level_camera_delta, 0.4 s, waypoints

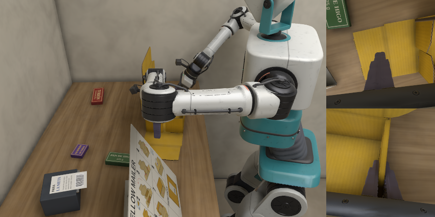R 10 777 1300, -57 82 7, 12 1 99, 9. L -43 729 954, -2 100 6, 14 -6 99, 0. Base. Camera 804, -2 54 84, 100 3 0

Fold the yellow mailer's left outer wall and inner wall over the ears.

R500500501500501499497 L497538423487499499501 B500500500
